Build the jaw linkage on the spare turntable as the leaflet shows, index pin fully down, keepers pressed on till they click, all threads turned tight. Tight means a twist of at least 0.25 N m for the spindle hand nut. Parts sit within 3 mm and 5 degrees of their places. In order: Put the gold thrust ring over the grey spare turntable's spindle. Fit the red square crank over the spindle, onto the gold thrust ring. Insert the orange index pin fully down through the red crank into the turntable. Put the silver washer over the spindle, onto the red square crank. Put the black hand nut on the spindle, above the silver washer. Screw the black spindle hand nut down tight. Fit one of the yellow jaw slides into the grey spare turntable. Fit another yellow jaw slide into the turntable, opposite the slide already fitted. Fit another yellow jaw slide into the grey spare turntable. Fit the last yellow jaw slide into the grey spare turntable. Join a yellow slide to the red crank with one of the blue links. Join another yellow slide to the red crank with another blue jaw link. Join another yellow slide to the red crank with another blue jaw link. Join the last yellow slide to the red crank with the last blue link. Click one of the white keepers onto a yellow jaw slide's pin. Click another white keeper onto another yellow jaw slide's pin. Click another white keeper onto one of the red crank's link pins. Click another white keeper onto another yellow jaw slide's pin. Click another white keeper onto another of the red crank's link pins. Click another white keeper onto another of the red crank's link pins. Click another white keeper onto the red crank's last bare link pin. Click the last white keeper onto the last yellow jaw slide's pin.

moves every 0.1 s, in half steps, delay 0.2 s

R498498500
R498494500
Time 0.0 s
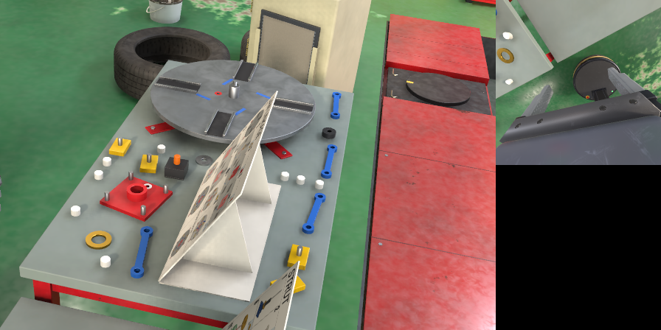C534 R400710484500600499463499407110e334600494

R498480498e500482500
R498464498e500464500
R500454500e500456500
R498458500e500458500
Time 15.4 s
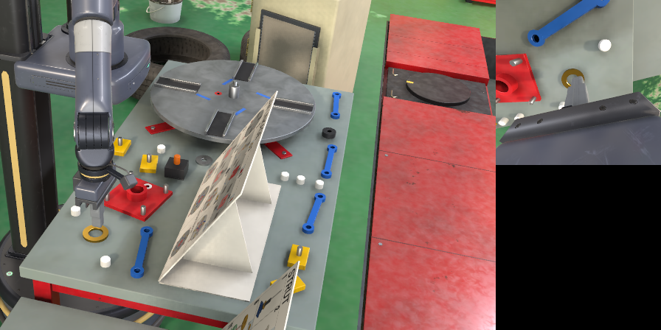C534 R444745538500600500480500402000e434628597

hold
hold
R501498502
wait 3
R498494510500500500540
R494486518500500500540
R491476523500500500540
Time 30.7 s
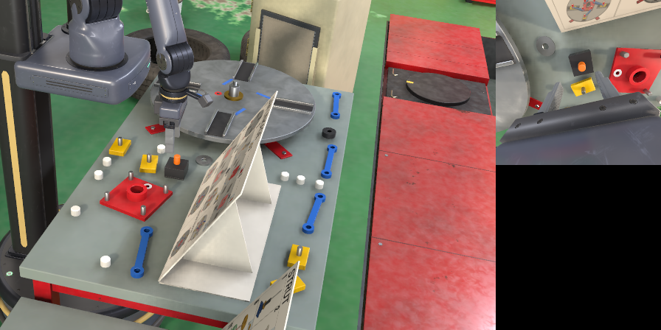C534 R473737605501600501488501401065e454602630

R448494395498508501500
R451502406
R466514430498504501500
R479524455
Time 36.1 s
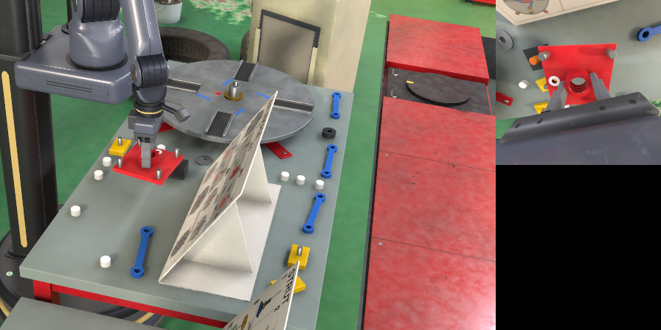C534 R467734594500600500499500400046e448601628

R551458616500442500500
R553466617500436500500
R553474617501434502500
R554480619501432502500
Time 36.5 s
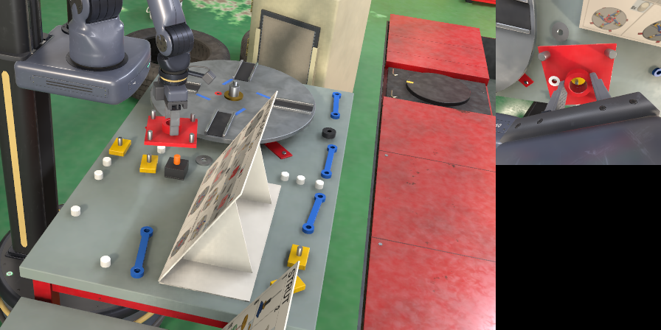C534 R480726621500600499547500412046e451593645

R554486619500430500500
R553490617500432500500
R553490617500434500500
R554490619502436499500
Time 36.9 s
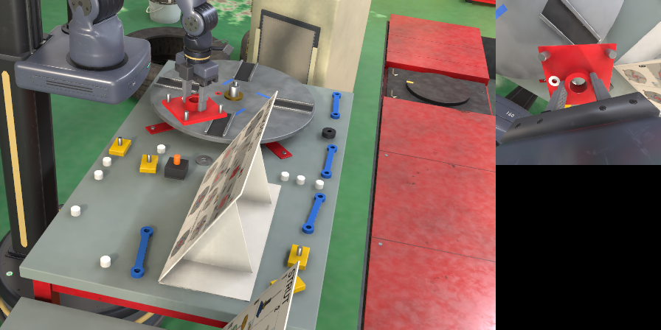C534 R490724644499600499581500441046e456591660

R554492622502438499500
R554492619500444500500
R553492617500450500500
R552496610500458500500
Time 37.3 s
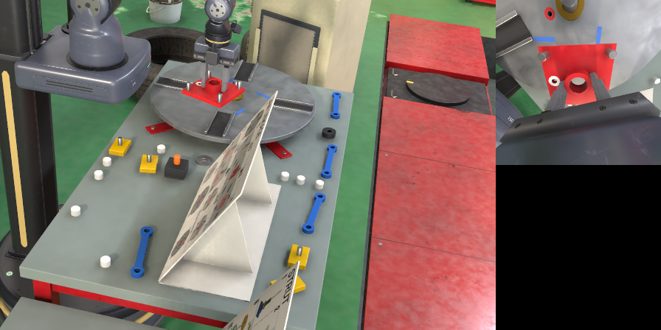C534 R502724669499600499598500483046e461592673

R546504600502468499500
R534514576502482499500
R520520546
R511518520
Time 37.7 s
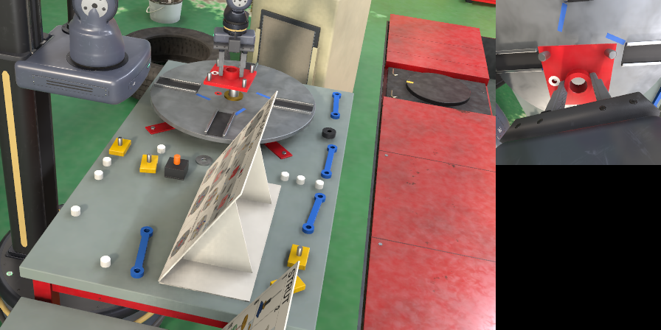C534 R512726690500600499600500506046e468596684

R504512505
R499504498
hold
hold
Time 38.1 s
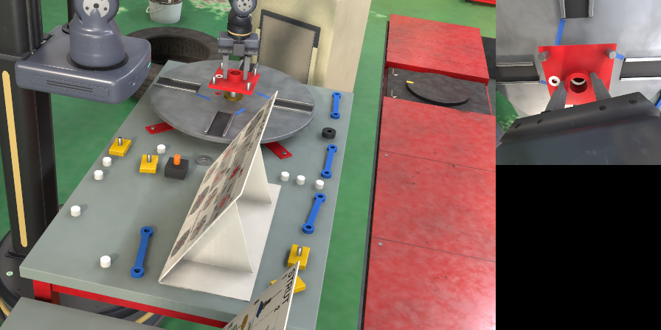C534 R513731693500600499600500506046e472599686

hold
hold
hold
R497490497
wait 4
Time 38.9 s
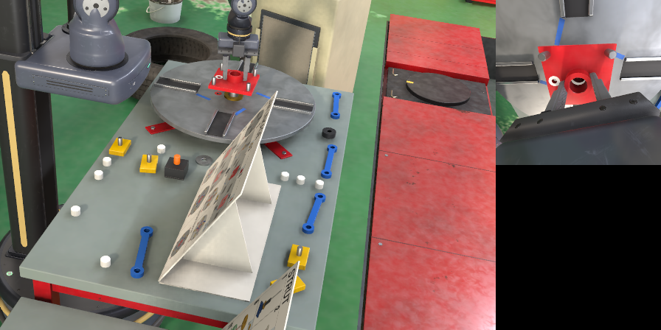C534 R513731692500600499600500506046e472599686

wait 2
R497492497
R500496497503498500500
R500498497506498501500
R500498497
R499498498
R497498500
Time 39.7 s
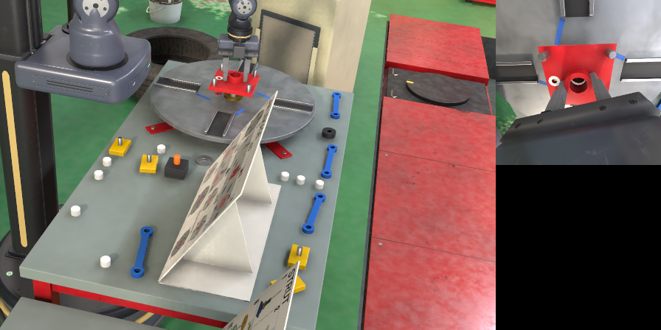C534 R514732692499600501600500507046e474600685

R497498500
R496498498
R499498498
R499500498
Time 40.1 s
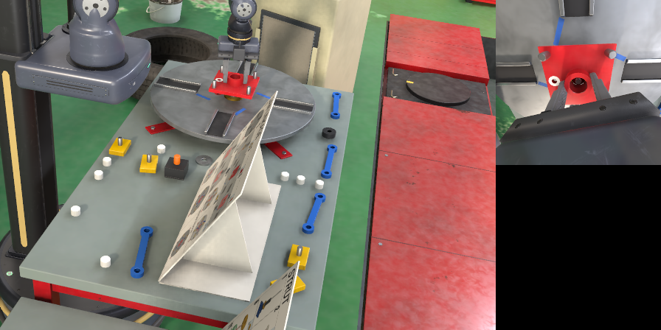C534 R514733692499600501600500507046e475601685

R499502498
R496502498
R496502498
R497502500
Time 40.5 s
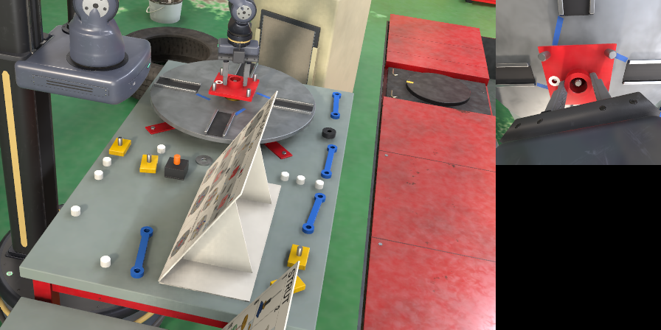C534 R514735692499600501600500507046e476602685

R499504498
R499502498
R497502497
R496502498
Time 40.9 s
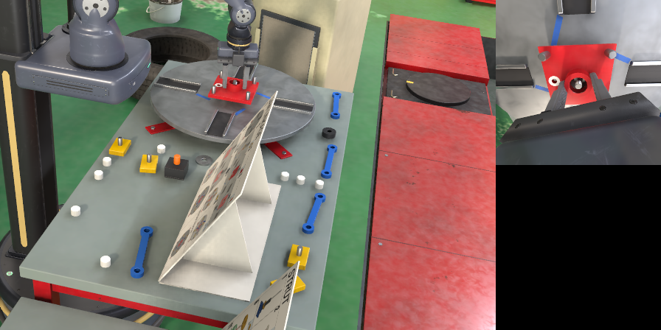C534 R514738692499600501600501507046e478604686

R497502500
R497498500
R497498500500500500511
hold
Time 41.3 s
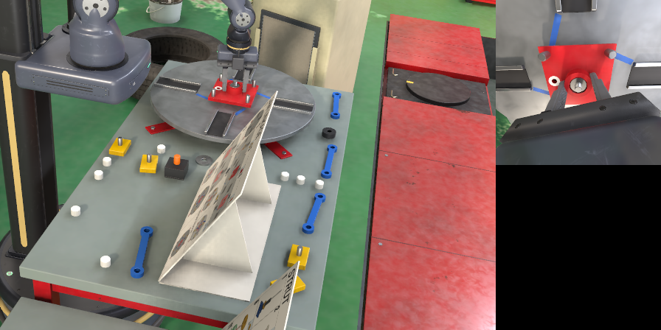C534 R514740692500600501600500507046e479605686

hold
hold
hold
hold
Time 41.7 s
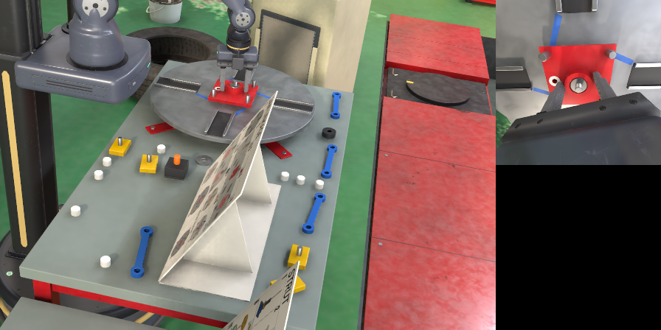C534 R513740692499600501600501507057e479605686

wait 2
R499498498
R499488498
R497476497500500500475
R498466491
R498462481
R494470455
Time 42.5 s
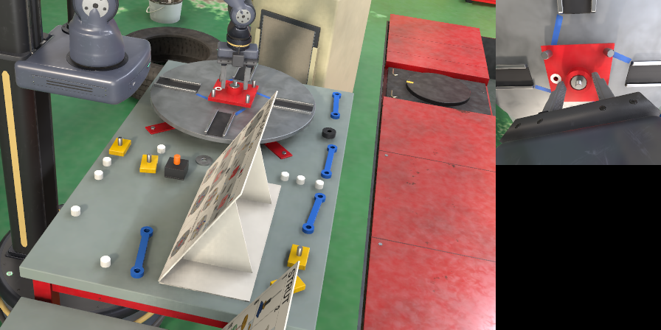C534 R514736692500600501600500507046e476602685

R490484425500502500500
R484496399
R477500387499504498500
R466502383499504498500
